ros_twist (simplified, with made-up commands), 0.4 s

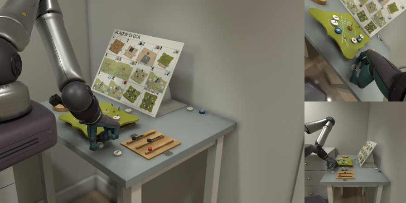R 352 -9 8, 0 0 -100, 98 18 0, 9, tips 18 30 106, 19 63 108, 7 44 69, -10 40 61, -21 40 55. Base. Camera -263 -646 507, 75 55 -37, 59 -81 2

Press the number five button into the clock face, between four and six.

twist: {linear: {x: 0.052, y: 0.093, z: 0.094}, angular: {x: 0.00, y: 0.00, z: 0.03}}
gripper: {position: 0.000}
thumb: {thumb_x: 0.000, thumb_y: 0.000, thumb_z: 0.000}
index: {index_x: 0.000, index_y: 0.000, index_z: 0.000}
middle: {middle_x: 0.000, middle_y: 0.000, middle_z: -0.010}
ring: {ring_x: 0.000, ring_y: 0.003, ring_z: -0.005}
little: {little_x: -0.001, little_y: 0.002, little_z: -0.006}
cmd_vel: {linear: {x: 0.000, y: 0.000}, angular: {z: 0.000}}
